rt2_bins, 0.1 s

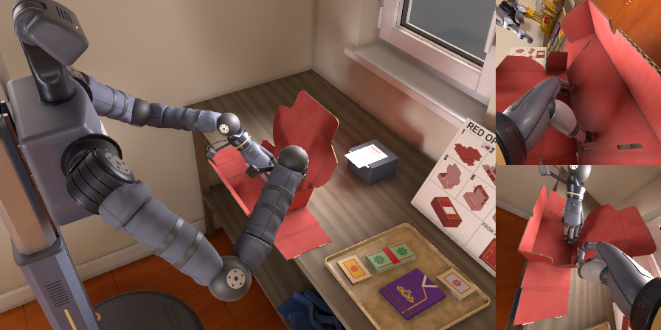R 542 -165 901, 12 -4 -99, 39 92 1, 0, tips 33 78 95, 29 110 122, 5 40 64, -10 37 59, -22 37 55. L 572 42 776, 35 3 -93, -17 98 -3, 96, tips 15 11 122, 21 -100 126, 4 -106 125, -12 -107 122, -28 -104 102. Base. Camera 24 -1022 1808, 32 71 -63, 89 -45 -5

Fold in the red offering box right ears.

0 128 129 128 128 128 129 255 128 128 128 128 128 128 128 128 128 128 128 128 128 128 128 128 128 128 128 128 128 31 128 128 128 128 128 128 128 128 128 128 128 128 128 128 128 128 128 128
